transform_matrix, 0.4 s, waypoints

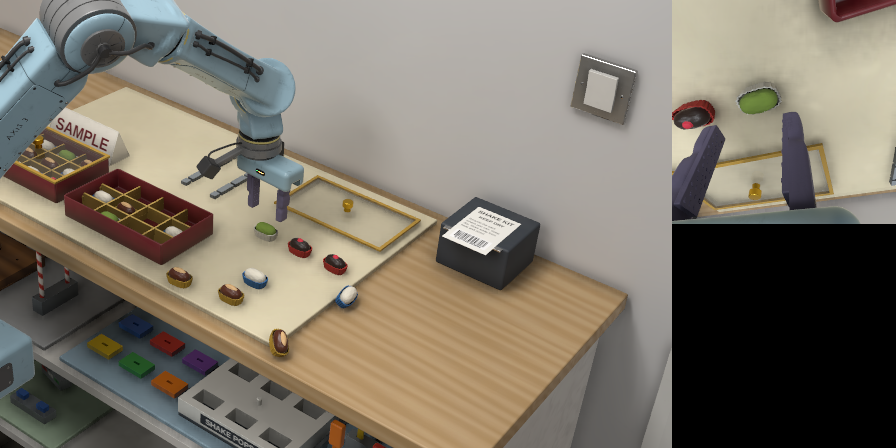R 530 -240 948, 0 0 -100, 7 100 0, 48. Camera -643 -1139 1850, 71 45 -54, 58 -81 8
matrix: -0.997 0.074 -0.004 0.530 0.074 0.997 0.001 -0.240 0.004 0.001 -1.000 0.948; gripper: 0.048

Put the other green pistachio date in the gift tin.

matrix: -0.998 -0.065 0.002 0.528 -0.065 0.998 -0.003 -0.241 -0.001 -0.003 -1.000 0.919
